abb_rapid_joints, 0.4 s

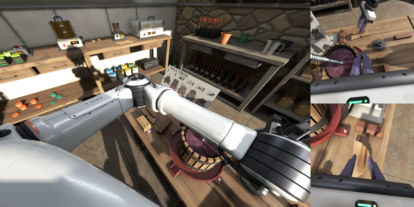R joints 62 40 -68 49 -80 67 -71, 611 -293 65, 17 45 -88, 94 -35 0, 44. L joints 82 -6 -85 109 -131 93 80, 378 -166 253, 49 -29 -82, -50 -86 0, 7. Torso joints 344. Base. Camera 145 34 617, 65 30 -70, 42 -91 0
T_ROB_R: MoveAbsJ [62.0,39.9,-68.3,49.0,-80.3,66.7,-70.9], vmax, fine, tool0;
T_ROB_R: g_MoveTo 43.9;
T_ROB_L: MoveAbsJ [81.5,-6.2,-85.1,108.5,-130.9,93.1,80.1], vmax, fine, tool0;
T_ROB_L: g_MoveTo 7.1;
Set_torso [344.3];
Set_base [0.0,0.0,0.0];

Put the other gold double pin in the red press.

T_ROB_R: MoveAbsJ [60.4,36.8,-68.2,44.4,-80.1,64.7,-73.9], vmax, fine, tool0;
T_ROB_R: g_MoveTo 36.9;
T_ROB_L: MoveAbsJ [79.0,-5.7,-88.7,108.3,-134.3,90.8,81.1], vmax, fine, tool0;
T_ROB_L: g_MoveTo 0.1;
Set_base [-0.1,0.0,0.0];
